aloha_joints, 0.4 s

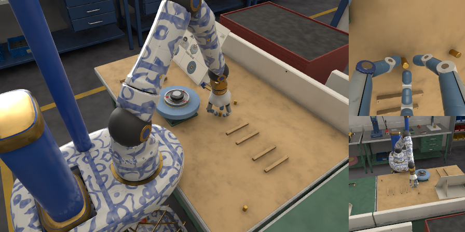R joints -25 37 -11 119 37 11 1, 509 121 27, 26 7 -96, 91 -35 22, 25, tips 0 -20 147, 18 10 147, -17 10 147. Torso joints 589. Base. Camera -72 -432 759, 38 61 -70, 85 -53 0
[-0.432, 0.647, -0.199, 2.078, 0.644, 0.185, 0.015, 0.17, 0.000, -0.020, 0.147, 0.018, 0.010, 0.147, -0.017, 0.010, 0.147, 0.589, 0.000, 0.000, 0.000]

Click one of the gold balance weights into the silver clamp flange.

[-0.414, 0.656, -0.178, 2.079, 0.649, 0.168, 0.005, 0.06, 0.000, -0.012, 0.147, 0.010, 0.006, 0.147, -0.009, 0.005, 0.147, 0.589, 0.000, 0.000, 0.000]
